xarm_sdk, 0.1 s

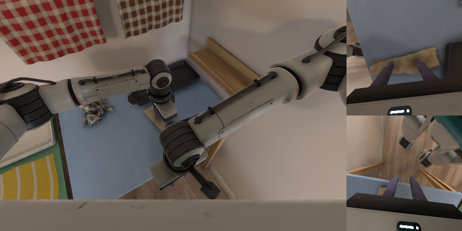R 248 -14 72, 0 0 -100, -53 85 0, 40. L 463 41 36, 0 1 -100, 86 51 0, 78. Base. Head 0 56. Camera 141 0 573, 56 0 -83, 0 -100 0
right.set_servo_cartesian([247.8, -14.2, 71.7, -179.9, -0.1, -148.2])
right.set_gripper_position(264)
left.set_servo_cartesian([463.0, 40.9, 36.3, 179.7, -0.3, 120.8])
left.set_gripper_position(520)
base.move(0.0, 0.0, 0.0)
head.move(0.0, 55.9)

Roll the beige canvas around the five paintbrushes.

right.set_servo_cartesian([247.9, -14.2, 72.0, -179.9, -0.1, -148.2])
left.set_servo_cartesian([463.0, 40.9, 33.2, 179.7, -0.3, 120.8])
base.move(-0.2, 0.0, 0.0)
